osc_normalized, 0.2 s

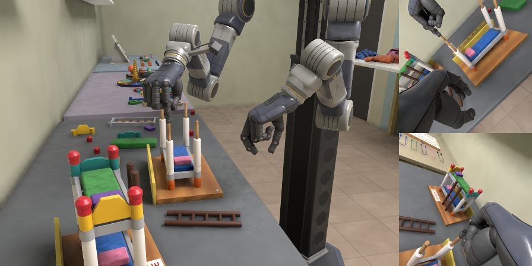R 536 74 202, 14 18 -97, 86 47 21, 0, tips 21 45 80, 17 47 124, 6 43 75, -10 40 66, -22 39 60. L 364 219 132, 0 0 -100, -81 59 0, 25, tips 15 -27 124, 23 -67 126, 7 -67 125, -10 -40 66, -21 -39 59. Base. Camera 929 761 426, -55 -78 -32, -82 58 -1

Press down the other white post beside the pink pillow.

[-0.001, 0.000, 0.058, -0.001, 0.004, 0.001, 1.00, 0.000, 0.000, 0.000, 0.000, 0.000, 0.000, 0.000, 0.000, 0.000, 0.000, 0.000, 0.000, 0.000, 0.000, 0.000, 0.000, 0.000, 0.000, 0.000, 0.000, 0.000, 0.47, 0.000, 0.000, 0.000, 0.000, 0.000, 0.000, 0.000, 0.000, 0.000, 0.000, 0.000, 0.000, 0.000, 0.000, 0.000, 0.000, 0.000, 0.000]
